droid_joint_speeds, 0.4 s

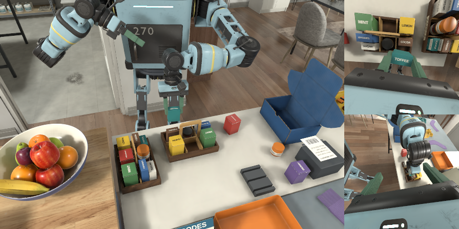R joints 73 35 -35 129 -86 78 -29, 351 -43 394, 8 81 -58, 91 18 38, 110. L joints 86 26 -81 104 -118 94 83, 474 87 160, 25 4 -97, 13 -99 0, 48. Torso joints 500. Base. Camera 1174 62 786, -73 2 -68, 1 100 1

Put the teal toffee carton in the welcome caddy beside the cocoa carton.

[0.00, 0.00, 0.00, 0.00, 0.00, 0.00, 0.00, 0.00, -0.12, -0.14, -0.13, -0.21, -0.16, -0.10, 0.29, 0.65, -0.001, 0.000, 0.000, 0.000]
